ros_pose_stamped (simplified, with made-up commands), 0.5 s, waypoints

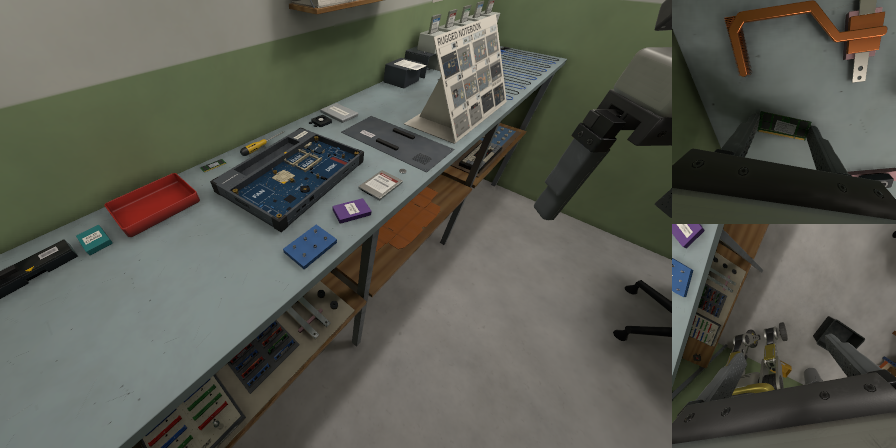R 305 -265 1140, 0 0 -100, 0 -100 0, 110. L 212 738 862, 0 0 -100, 42 -91 0, 67. Base. Camera 120 -2 1314, 69 -2 -72, -3 -100 0
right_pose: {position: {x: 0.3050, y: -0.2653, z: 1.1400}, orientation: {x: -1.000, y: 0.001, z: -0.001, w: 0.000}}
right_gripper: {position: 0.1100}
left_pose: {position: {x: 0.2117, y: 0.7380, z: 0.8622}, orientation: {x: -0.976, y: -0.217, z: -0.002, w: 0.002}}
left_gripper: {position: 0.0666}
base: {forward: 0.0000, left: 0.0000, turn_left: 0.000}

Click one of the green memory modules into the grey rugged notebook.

right_pose: {position: {x: 0.3050, y: -0.2651, z: 1.1402}, orientation: {x: -1.000, y: 0.001, z: -0.001, w: 0.000}}
left_pose: {position: {x: 0.2127, y: 0.7369, z: 0.8741}, orientation: {x: -0.976, y: -0.217, z: -0.002, w: 0.002}}
left_gripper: {position: 0.0567}
